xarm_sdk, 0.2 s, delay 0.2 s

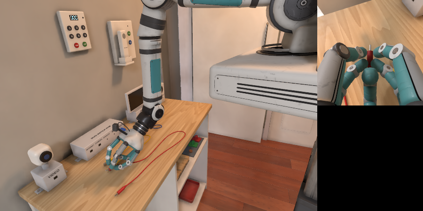R 475 336 58, 10 78 -62, 50 -58 -64, 19, tips 0 -22 147, 21 -7 147, 7 5 142, 13 -17 94, -10 -5 144. Base. Camera -38 570 512, 67 -63 -39, -71 -70 -9
arm.set_servo_cartesian([475.1, 335.6, 57.6, -134.0, -26.7, 15.9])
arm.set_gripper_position(102)
arm.move_thumb(0.0, -22.5, 147.0)
arm.move_index(21.2, -6.9, 146.7)
arm.move_middle(7.0, 5.1, 141.7)
arm.move_ring(12.5, -17.2, 93.5)
arm.move_little(-9.9, -4.8, 144.4)
base.move(0.0, 0.0, 0.0)

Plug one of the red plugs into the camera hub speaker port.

arm.set_servo_cartesian([528.2, 287.6, 67.3, -135.8, -25.3, -11.5])
arm.set_gripper_position(99)
arm.move_index(21.2, -7.3, 146.1)
arm.move_middle(-6.1, -5.2, 129.8)
arm.move_ring(12.6, -17.3, 93.3)
arm.move_little(3.8, 3.7, 134.3)
base.move(0.2, 0.1, 0.0)
